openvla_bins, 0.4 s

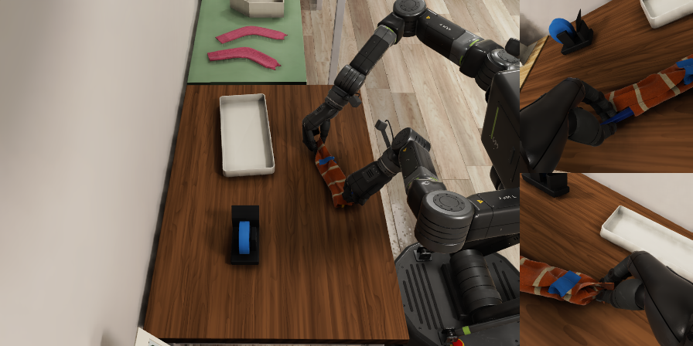R 171 -71 1501, 7 88 47, -98 14 -11, 0, tips 17 41 126, 24 52 126, 8 50 126, -10 42 56, -22 42 51. L 258 63 1369, -4 57 82, 93 -28 25, 4, tips 15 -35 124, 24 -54 125, 8 -54 125, -10 -40 60, -21 -39 54. Base. Camera 1078, -1 -68 -74

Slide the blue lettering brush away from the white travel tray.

125 122 132 128 128 128 0 128 128 128 128 128 128 128 128 128 128 128 128 128 128 128 131 133 122 128 128 128 0 128 128 128 128 128 128 128 128 128 128 127 126 127 128 126 128 128 128
